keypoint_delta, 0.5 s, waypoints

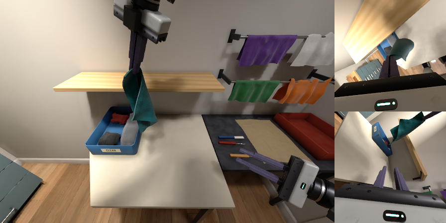R 283 393 232, -72 18 66, 25 -83 50, 29. L -109 114 379, -35 90 24, 80 42 -41, 3. Base. Head 0 38. Camera 576, 0 61 79, 100 0 0

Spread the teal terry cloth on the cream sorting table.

R500500500 L504503515504505473507512461
